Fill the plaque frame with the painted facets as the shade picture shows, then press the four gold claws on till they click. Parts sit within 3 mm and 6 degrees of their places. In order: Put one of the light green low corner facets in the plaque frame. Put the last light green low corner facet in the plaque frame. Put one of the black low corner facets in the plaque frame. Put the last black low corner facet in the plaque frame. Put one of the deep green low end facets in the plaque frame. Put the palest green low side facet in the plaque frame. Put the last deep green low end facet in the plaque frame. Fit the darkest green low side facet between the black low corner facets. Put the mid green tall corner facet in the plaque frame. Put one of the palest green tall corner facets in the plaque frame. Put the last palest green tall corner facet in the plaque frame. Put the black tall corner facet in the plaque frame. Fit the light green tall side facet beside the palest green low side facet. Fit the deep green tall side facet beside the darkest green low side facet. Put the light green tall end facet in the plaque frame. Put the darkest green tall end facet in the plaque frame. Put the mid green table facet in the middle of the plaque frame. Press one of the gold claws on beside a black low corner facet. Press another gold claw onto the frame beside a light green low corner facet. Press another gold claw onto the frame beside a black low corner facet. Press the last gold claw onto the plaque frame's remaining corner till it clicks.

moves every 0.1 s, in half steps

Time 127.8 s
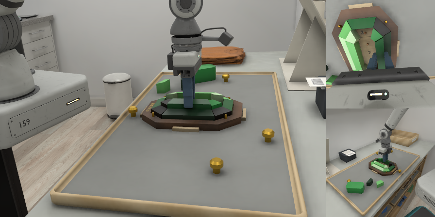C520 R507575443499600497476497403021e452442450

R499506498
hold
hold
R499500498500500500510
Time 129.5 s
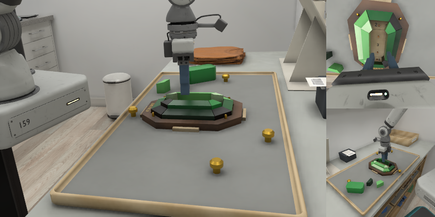C520 R505568453499600498498498400036e446438455

R473500617502432499500
R471500619502430501500
R471500619502428501500
R472504621502428501500
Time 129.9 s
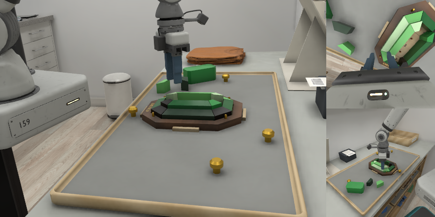C520 R499568476500600498544498410036e442437466

R473510619504430501500
R475514608504436501500
R477518595504444499500
R484516566502460499500
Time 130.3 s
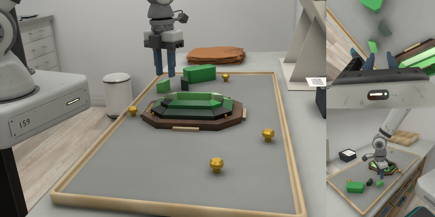C520 R493571498500600499579499438036e441438476

R491512537502478499500
R497506513
hold
R500500500501500502500
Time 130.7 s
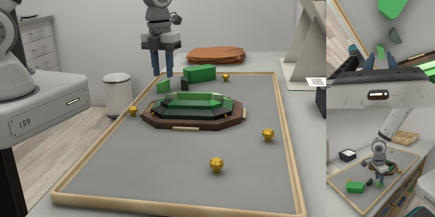C520 R492572503500600500585500447036e442439479

hold
R502500499500500500500
hold
hold
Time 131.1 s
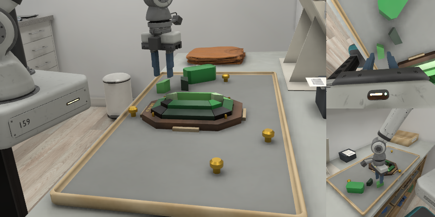C520 R492572502500600500585500447036e442439479

R499514498
R501526496
R501532496
R502524499
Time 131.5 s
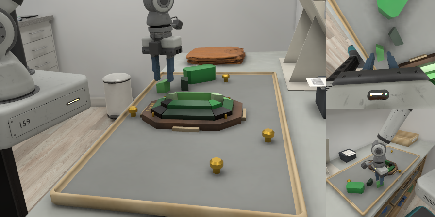C520 R492576502500600500585500447036e445441480

R498514501
hold
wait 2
R500500500500500500464
hold
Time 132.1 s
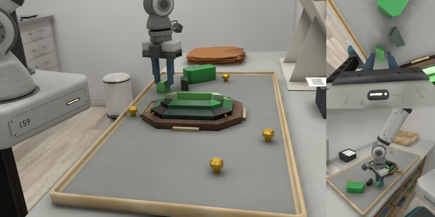C520 R492578502500600500585500447036e446442480

hold
hold
hold
hold
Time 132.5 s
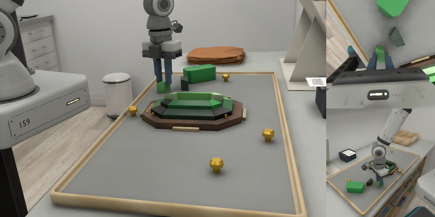C520 R492578502500600500585500447021e446442480

R500488500
R500470500
R501448498500504500500
R504432491500512500500
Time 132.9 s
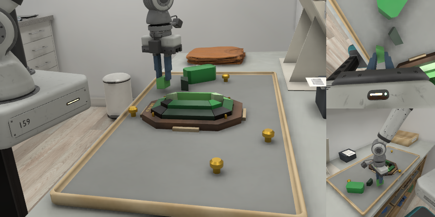C520 R492573502500600500584500446021e443439479

R513434478500532500500
R523450461500556500500
R532472448501576502500
R534488441501584502500
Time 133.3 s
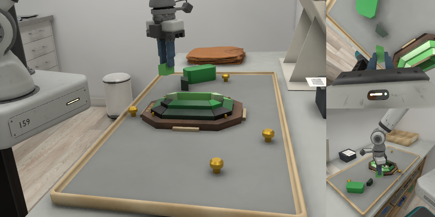C520 R496563495500600500561500421021e438435473

R536498439500588500500
R536500439498588501500
R536500439498590501500
R536500439500590500500
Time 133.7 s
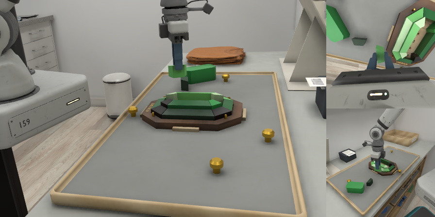C520 R504562483499600500504500400021e442436468

R536500439499590498500
R534500439499588498500
R536500441498588501500
R534500441500588500500
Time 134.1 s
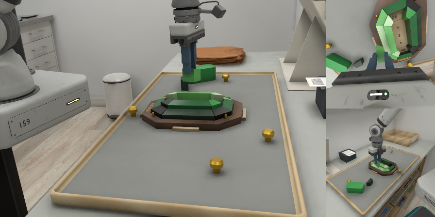C520 R511563471500600500445500416021e446438463

R536500439500590500500
R536498439499590498500
R536498439500590500500
R536500441500588500500
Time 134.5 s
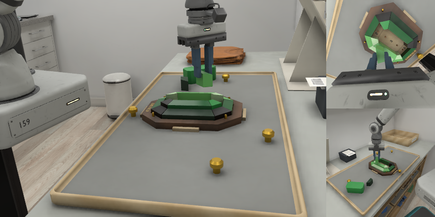C520 R519562459500600500407500464021e450441457

R533502444500584500500
R529504447498578501500
R522508459498560501500
R516510475499538498500
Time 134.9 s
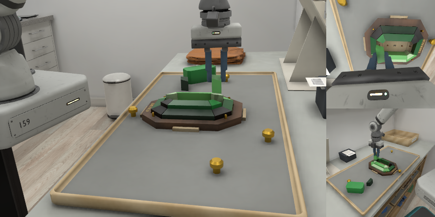C520 R525563449499600500401499517021e455444453

R507510488499518498500
R501506498
R500504500
hold
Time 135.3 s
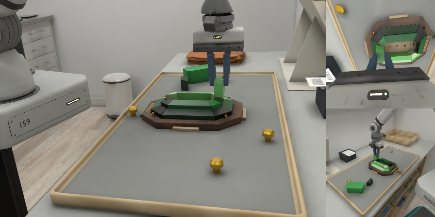C520 R526565448500600500403500524021e456445452

hold
hold
R500508500
R498518501
R494524502
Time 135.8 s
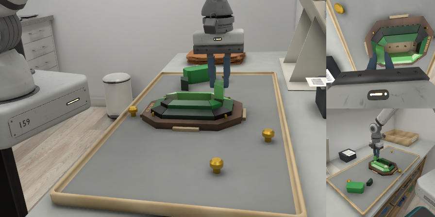C520 R526567448500600500403500524021e457446452

R492522502
R494524502
R498528501
R500526500
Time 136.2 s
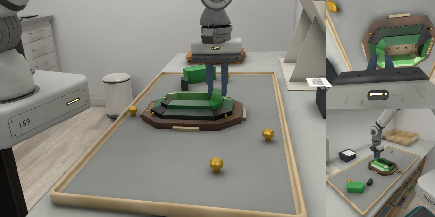C520 R525572448500600500403500524021e459448452

R500520500
R500514500
R500512500
hold
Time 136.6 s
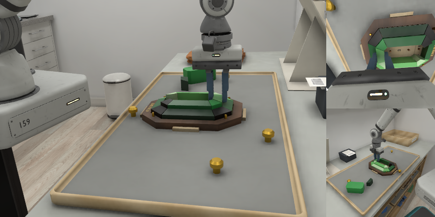C520 R525575448500600500403500524021e461449452

hold
R500502500500500500510
hold
hold
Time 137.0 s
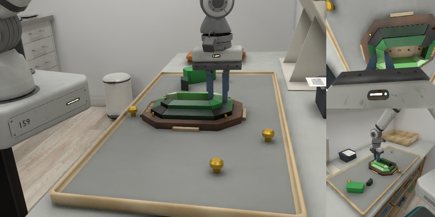C520 R525576448500600500403500524027e461449452

hold
hold
hold
R500482500500500500505
R499468502
